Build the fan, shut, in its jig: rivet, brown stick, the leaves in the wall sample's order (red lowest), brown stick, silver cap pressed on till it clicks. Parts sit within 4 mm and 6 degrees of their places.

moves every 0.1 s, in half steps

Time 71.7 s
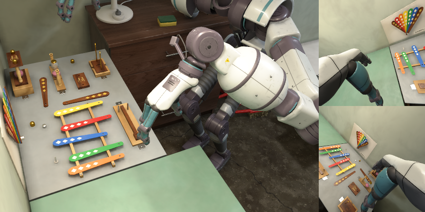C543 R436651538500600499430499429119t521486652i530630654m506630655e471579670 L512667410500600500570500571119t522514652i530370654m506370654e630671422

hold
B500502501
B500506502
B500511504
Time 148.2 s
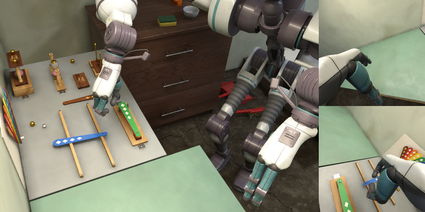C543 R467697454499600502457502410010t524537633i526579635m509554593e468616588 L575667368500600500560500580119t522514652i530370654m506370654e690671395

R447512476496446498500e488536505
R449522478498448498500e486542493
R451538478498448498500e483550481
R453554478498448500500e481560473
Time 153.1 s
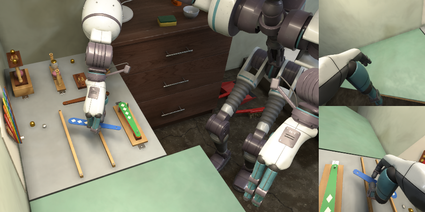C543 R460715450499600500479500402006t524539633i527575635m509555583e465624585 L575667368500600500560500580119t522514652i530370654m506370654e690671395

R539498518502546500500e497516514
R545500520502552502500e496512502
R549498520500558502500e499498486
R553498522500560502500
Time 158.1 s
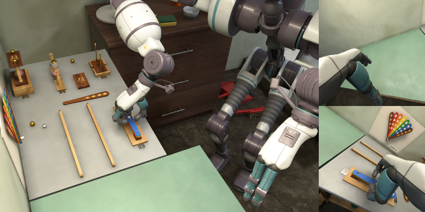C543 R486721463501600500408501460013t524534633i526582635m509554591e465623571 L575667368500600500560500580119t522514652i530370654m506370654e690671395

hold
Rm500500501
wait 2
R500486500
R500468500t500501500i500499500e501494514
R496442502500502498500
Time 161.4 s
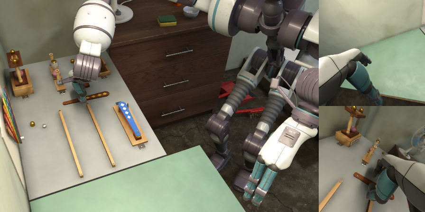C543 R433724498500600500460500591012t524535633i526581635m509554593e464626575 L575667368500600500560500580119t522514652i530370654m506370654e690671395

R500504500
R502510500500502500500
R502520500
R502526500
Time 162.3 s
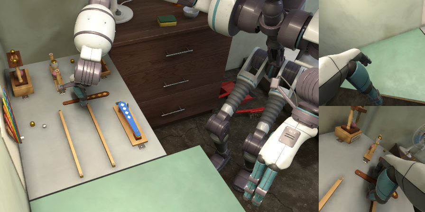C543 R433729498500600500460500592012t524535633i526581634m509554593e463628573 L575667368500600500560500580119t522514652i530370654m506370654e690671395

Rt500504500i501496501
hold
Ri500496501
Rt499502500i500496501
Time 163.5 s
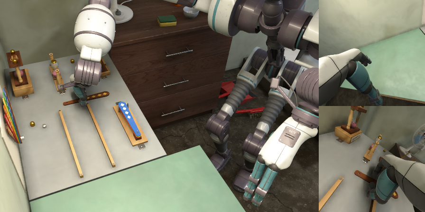C543 R433729498500600500460500592007t525538633i527575635m509554586e463628573 L575667368500600500560500580119t522514652i530370654m506370654e690671395

R500502498
R500488498m500500496
R500468498e501496514
R502436498500498498500t501505498i501496499m500500496e505480522
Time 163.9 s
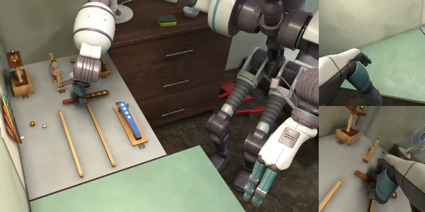C543 R433726497500600500460500592007t524538633i527575635m509554582e464627574 L575667368500600500560500580119t522514652i530370654m506370654e690671395

R506414498500494498500e509466520
R516402489500486500500m500501498e519438513
R527404479500476500500e522432507
R542416466502464500500
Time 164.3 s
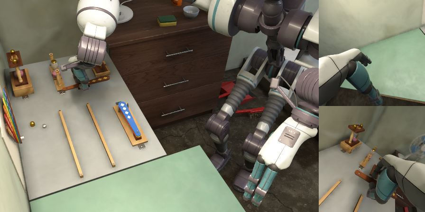C543 R437704495501600499448501585007t525538633i527575636m509555579e467616577 L575667368500600500560500580119t522514652i530370654m506370654e690671395

R552436460502452498500
R558466455502446498500
R562488453500442498500
R566498451500442498500
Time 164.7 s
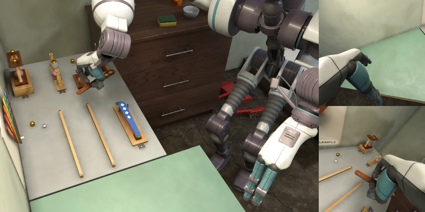C543 R450698485501600501418500557007t525538633i527575636m509555579e470609577 L575667368500600500560500580119t522514652i530370654m506370654e690671395

R566500451500442498500
R564500451500442498500e502496496
R564502451500442498500e498504498
R564506451498442498500e494514500
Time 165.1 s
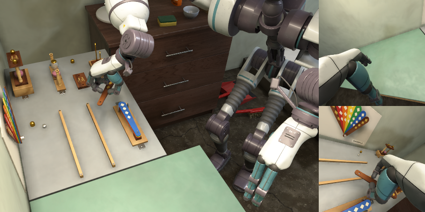C543 R465698474501600503402500517007t525538633i527575636m509555579e470608575 L575667368500600500560500580119t522514652i530370654m506370654e690671395

R564514451498440498500e494516498
R564532451498442498500e494516490
R562552453500444498500e491520480
R554566459500450498500
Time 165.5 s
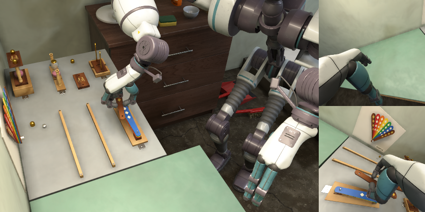C543 R478706464499600504403500475007t525538633i527575636m509555579e469610572 L575667368500600500560500580119t522514652i530370654m506370654e690671395

R543570468498460498500
R529556479498474498500
R515534487498486498500
R508516496498494498500
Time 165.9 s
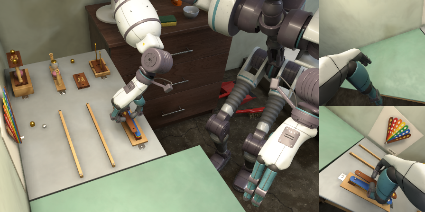C543 R484716460499600504409501459007t525538633i527575636m509555579e468614567 L575667368500600500560500580119t522514652i530370654m506370654e690671395

R504506498498496500500
hold
R500502500
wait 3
R500500502
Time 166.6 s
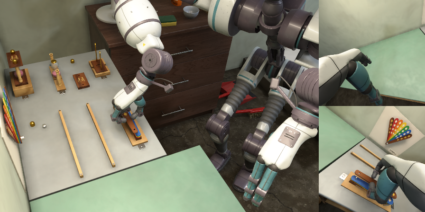C543 R484716460499600503409500457007t525538633i527575636m509555579e468615567 L575667368500600500560500580119t522514652i530370654m506370654e691671396

R504502502498502502500
R506502504498504504500
R510502504500504504500
R510502506500502504500
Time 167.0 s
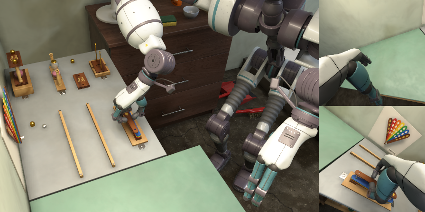C543 R485716461497600502409498460007t525538633i527575636m509555579e468615566 L575667368500600500560500580119t522514652i530370654m506370654e691671396

R510504506500502506500
R508502504
R506502502500502502500t500504499i500495497m500501500
hold
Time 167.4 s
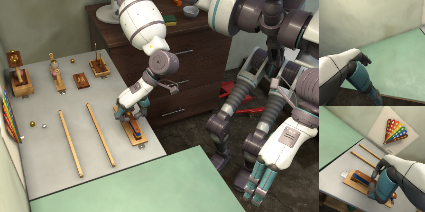C543 R487717461494600502408495461007t525538633i527575636m509555579e468614564 L575667368500600500560500580119t522514652i530370654m506370654e691671396

R500506500
R500508500
R500510500
R500510500
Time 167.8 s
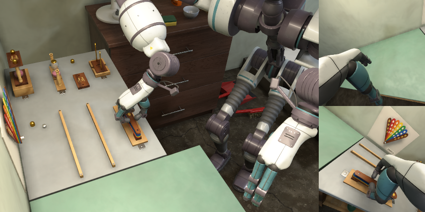C543 R487719462494600502408495461008t525537634i527575635m509556579e468615563 L575667368500600500560500580119t522514652i530370654m506370654e691671396

R500510500
R500510500
hold
R500504500
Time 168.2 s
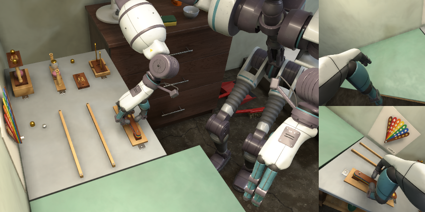C543 R487721462494600502408496461008t524537634i527575635m509556579e468616563 L575667368500600500560500580119t522514652i530370654m506370654e691671396

hold
hold
hold
hold
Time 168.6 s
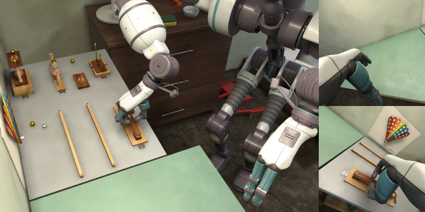C543 R487721462494600502408495461008t524537634i527575635m509556579e468616563 L575667368500600500560500580119t522514652i530370654m506370654e691671396

hold
hold
hold
hold
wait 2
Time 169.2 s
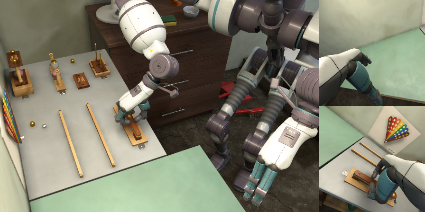C543 R487721462494600502408495461008t524537634i527575635m509556579e468616563 L575667368500600500560500580119t522514652i530370654m506370654e691671396

R500494500
R498486500
R498476498
R498474498
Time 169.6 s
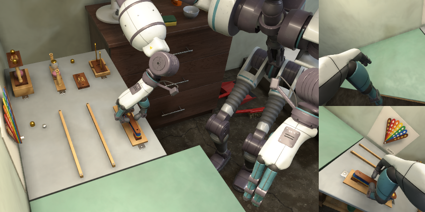C543 R487717461494600502408495461008t524537634i527575635m509556579e468614564 L575667368500600500560500580119t522514652i530370654m506370654e691671396

R496482498
R492492496
R490498496
R490500496500498500500
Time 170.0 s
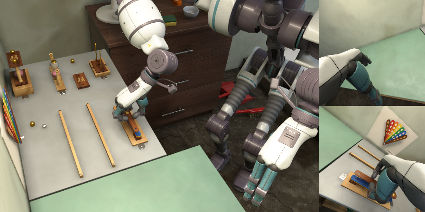C543 R485715461494600502408495461008t524537634i527575635m509556579e468613565 L575667368500600500560500580119t522514652i530370654m506370654e691671396

R492502496
R494504496
R496504498
hold
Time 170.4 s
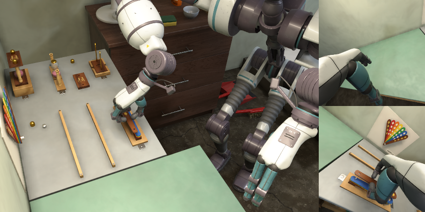C543 R484716460494600502408495460008t524537634i527575635m509556579e468614565 L575667368500600500560500580119t522514652i530370654m506370654e691671396

hold
hold
Rt501505498i500496499
hold
hold
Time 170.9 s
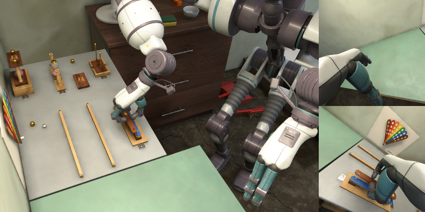C543 R484716460494600502408495460008t525538634i527575635m509556579e468614565 L575667368500600500560500580119t522514652i530370654m506370654e691671396

hold
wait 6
R502500500
R504502502502500500500
R506502502504498498500
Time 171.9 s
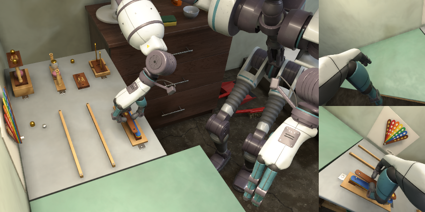C543 R484716460494600503408496460008t525538634i527575635m509556579e468614565 L575667368500600500560500580119t522514652i530370654m506370654e691671396

R508502504504498496500
R510500504504498496500
R510502504504498496500
R508502502504498496500
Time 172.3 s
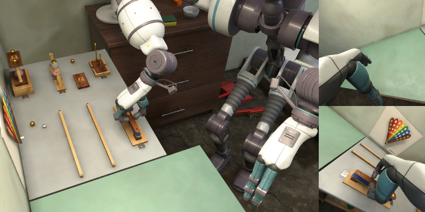C543 R486717461497600506409500458008t525538634i527575635m509556579e468613564 L575667368500600500560500580119t522514652i530370654m506370654e691671396

R506502502
hold
R500504502
R500506500
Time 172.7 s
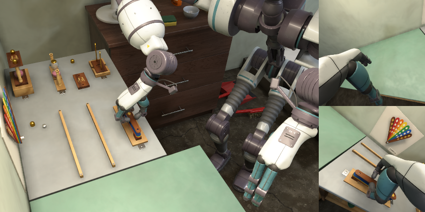C543 R487717461498600506409501458008t525538634i527575635m509556579e468613564 L575667368500600500560500580119t522514652i530370654m506370654e691671396

R500510500
R500512500
R500512500e494512502
R500510500
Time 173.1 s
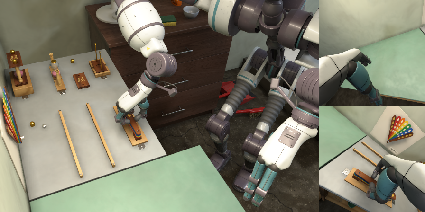C543 R487720461498600506409501458007t525538634i527575635m509556579e468615564 L575667368500600500560500580119t522514652i530370654m506370654e690671395

R500508500
R500504500
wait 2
Rt500504498i500497498
Rt500502499i500499499
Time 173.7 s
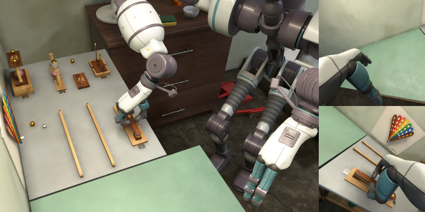C543 R487720461498600506409501458008t525538634i527575635m509556579e468616563 L575667368500600500560500580119t522514652i530370654m506370654e690671395

Rt500499500i500501500
hold
Rt500498500i500501500
Rt500497500i500505500m500499505
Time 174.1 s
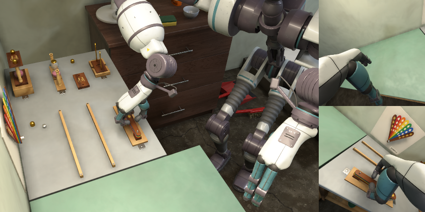C543 R487720461498600506409501458009t525537634i527576635m509556579e468616563 L575667368500600500560500580119t522514652i530370654m506370654e690671395

Rt499496500i499506500m500498509
Rt499498500m500498509
Rm500500507
Rt500501500m500500505
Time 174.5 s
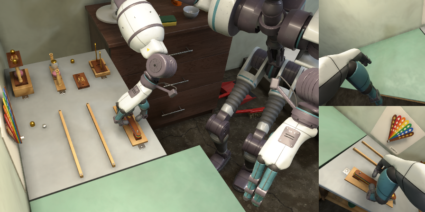C543 R487720461498600506409501458014t524534634i526582635m509554589e468616563 L575667368500600500560500580119t522514652i530370654m506370654e690671395

hold
Rm500500502
hold
hold
R500486500
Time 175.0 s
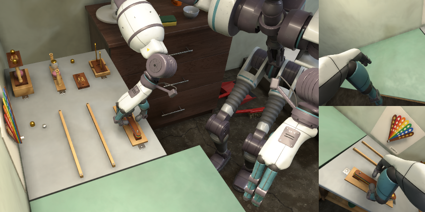C543 R487720461498600506409501458013t524535634i526582635m509554592e468616563 L575667368500600500560500580119t522514652i530370654m506370654e690671395

R498466500
R492436500500498500500
R482416501500496498500
R462406500500490498500
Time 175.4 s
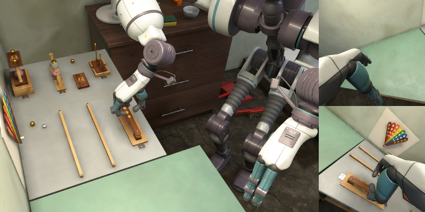C543 R484706461498600506410501456013t524535634i526582635m509554592e469611569 L575667368500600500560500580119t522514652i530370654m506370654e690671395

R440410499500484500500
R416436500498478500500e495516574
R398466501498474498500
R386490501498472498500
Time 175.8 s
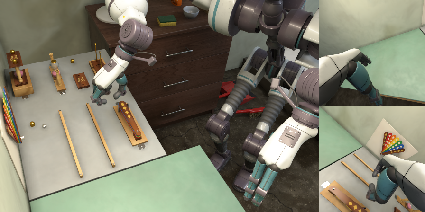C543 R465694461498600505419501441013t524535634i526582635m509554592e469612584 L575667368500600500560500580119t522514652i530370654m506370654e691671396

R384498499496470498500
R384502499496470498500
R384502499496470500500
R384508499496470500500
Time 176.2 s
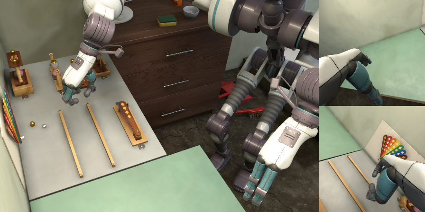C543 R441693461498600503434501425013t524535634i526582635m509554592e467619593 L575667368500600500560500580119t522514652i530370654m506370654e691671396

R384516501496470498500e490536508
R384534501496470498500e486544493
R386556499498470498500e483550477
R392574499498472498500
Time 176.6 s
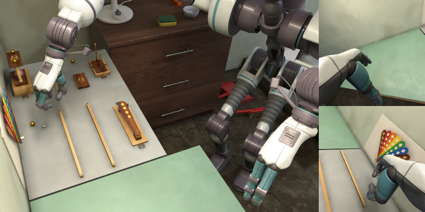C543 R416701461499600501453501412013t524535634i526582635m509554592e465627591 L575667368500600500560500580119t522514652i530370654m506370654e691671395

R402584499496476498500
R424584500496480500500
R448580500498486500500
R472560499500492500500
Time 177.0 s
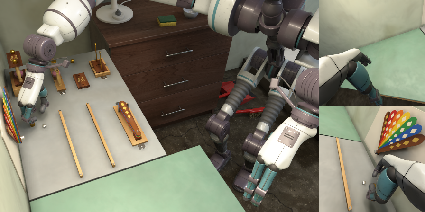C543 R401718461501600500465500406013t524535634i526582635m509554592e462638583 L575667368500600500560500580119t522514652i530370654m506370654e690671395

R490536498
R500516498
R500506500
R500502500
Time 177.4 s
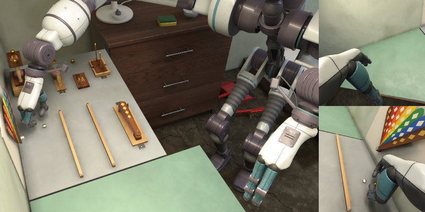C543 R400721460500600500465500406013t524535634i526582635m509554592e461640581 L575667368500600500560500580119t522514652i530370654m506370654e690671395

R500502500
hold
hold
hold
R504502500
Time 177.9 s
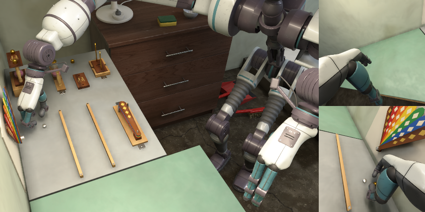C543 R400721460500600500465500406013t524535634i526582635m509554592e461641581 L575667368500600500560500580119t522514652i530370654m506370654e690671395

R508504498
R514506493498500502500
R518508491
R516514493
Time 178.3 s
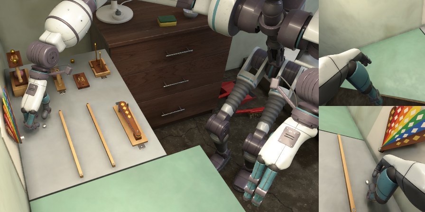C543 R403723459499600499465499406013t524535634i526582635m509554592e461640582 L575667368500600500560500580119t522514652i530370654m506370654e690671395

R512520495
R506524498
R502524500
R500520500
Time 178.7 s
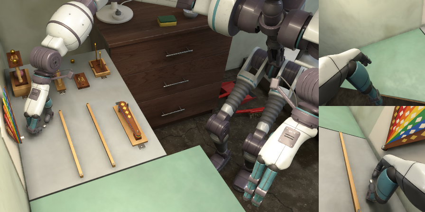C543 R405728459499600499465499406013t524535634i526582635m509554592e461641581 L575667368500600500560500580119t522514652i530370654m506370654e690671395

R500512500
R500506500
hold
Rt500503499i500497500
Rt500505499i500495500
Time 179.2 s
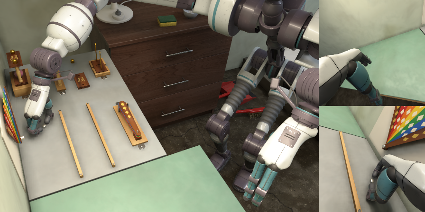C543 R404729458499600499465498406011t524536633i526580635m509554592e461642581 L575667368500600500560500580119t522514652i530370654m506370654e690671395

Rt500504500
Ri500496500
Rt500501500i500496501
Rt500502500i500496501
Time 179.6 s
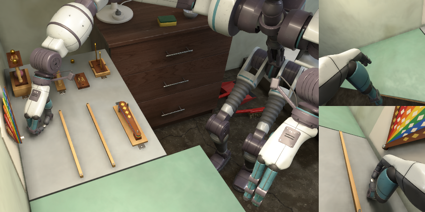C543 R405729458499600499465498406004t524540633i527575635m509554592e461642581 L575667368500600500560500580119t522514652i530370654m506370654e690671395

Rt500503500i500496501
Rt500504500i501496500
Rt500500499i500499500
Rt500502498i500498499m500500498
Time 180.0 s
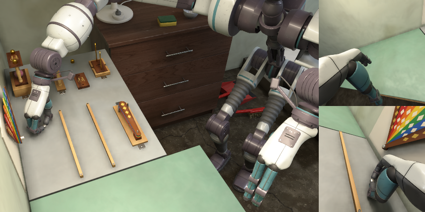C543 R405729458499600499465498406002t524540633i527572635m509554592e461642581 L575667368500600500560500580119t522514652i530370654m506370654e690671395

Rm500499496
Rt501504499i501497499
Rm500500496
Rm500500496
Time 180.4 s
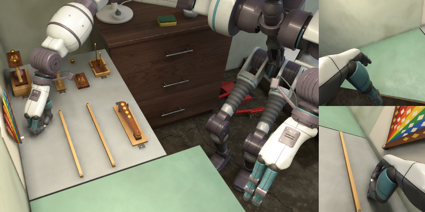C543 R404729458499600499465499406001t524541633i527572635m509554587e461642581 L575667368500600500560500580119t522514652i530370654m506370654e690671395

Ri500497499m500500496
R500494500m500500496
R502480500
R508456498500502502500m500501497
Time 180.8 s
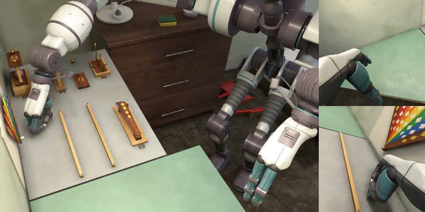C543 R405726458499600499465499406001t524541633i527572635m509554583e461641581 L575667368500600500560500580119t522514652i530370654m506370654e690671395

R520430497500506500500t500502499
R542428498500510500500i500498499m500501500
R564450497502516500500m500500502e509460524
R582476494502522500500
